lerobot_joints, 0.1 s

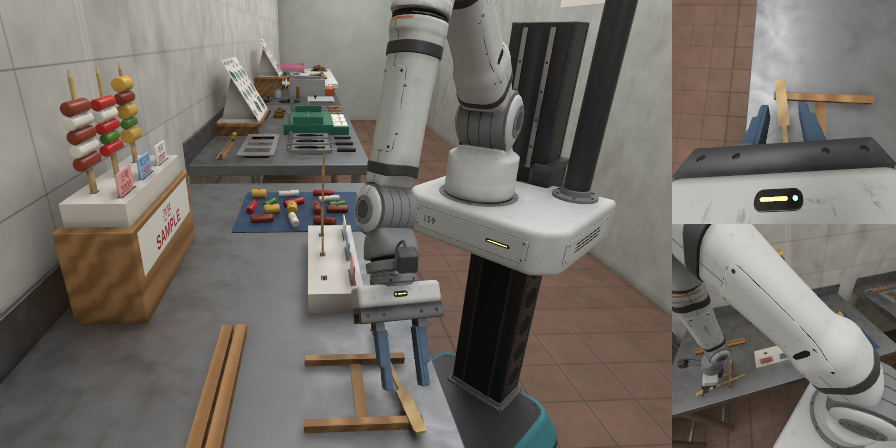R joints -12 41 125 115 27 -158, 536 192 45, 31 48 -82, 85 -53 1, 37. Torso joints 532. Base. Camera 908 454 451, -63 -67 -39, -73 68 1
{"j1.pos": -11.6, "j2.pos": 40.6, "j3.pos": 125.4, "j4.pos": 114.9, "j5.pos": 27.0, "j6.pos": -158.1, "grip.pos": 33, "t1.pos": 531.7, "forward.pos": 0.0, "left.pos": 0.0, "turn_left.pos": 0.0}

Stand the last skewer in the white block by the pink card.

{"j1.pos": -11.5, "j2.pos": 41.0, "j3.pos": 125.1, "j4.pos": 114.3, "j5.pos": 27.2, "j6.pos": -158.2, "grip.pos": 33, "t1.pos": 531.7, "forward.pos": -0.1, "left.pos": 0.0, "turn_left.pos": 0.0}
